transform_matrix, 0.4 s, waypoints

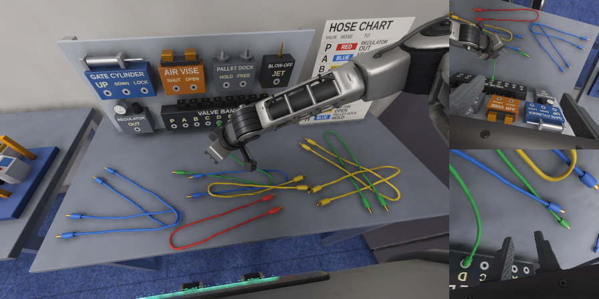R 435 -13 89, 33 37 -87, -74 68 0, 30. L 393 94 504, 0 0 -100, 0 100 0, 110. Base. Head -7 52. Camera 115 -9 514, 61 -7 -79, -12 -99 0
right matrix: -0.590 -0.735 0.334 0.435 -0.638 0.678 0.365 -0.013 -0.495 0.002 -0.869 0.089; gripper: 0.030
left matrix: -1.000 -0.001 0.001 0.393 -0.001 1.000 0.000 0.094 -0.001 0.000 -1.000 0.504; gripper: 0.110
base: 0.000 0.000 0.000
head: -0.122 0.907

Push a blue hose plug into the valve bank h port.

right matrix: -0.155 -0.984 0.089 0.360 -0.855 0.179 0.488 0.012 -0.496 -0.001 -0.869 0.077
left matrix: -1.000 -0.001 0.001 0.393 -0.001 1.000 -0.001 0.094 -0.001 -0.001 -1.000 0.504
head: -0.123 0.904
